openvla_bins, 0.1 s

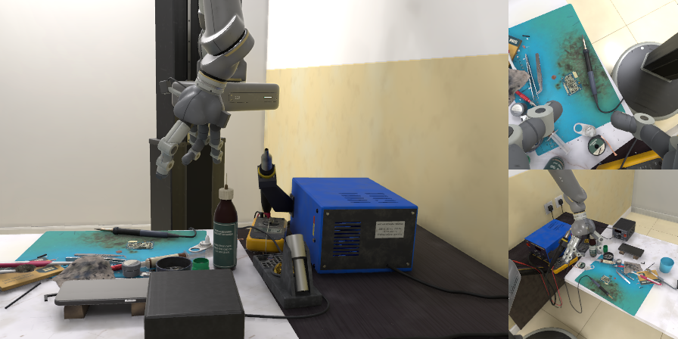R -162 -11 1006, -40 86 33, 39 -17 91, 61, tips 0 -53 176, 30 122 160, 0 31 161, -30 122 160. Camera 360, 3 -98 -19

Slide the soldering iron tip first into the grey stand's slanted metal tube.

117 138 134 131 119 135 74 128 131 123 128 128 128 128 128 128 128 128 128
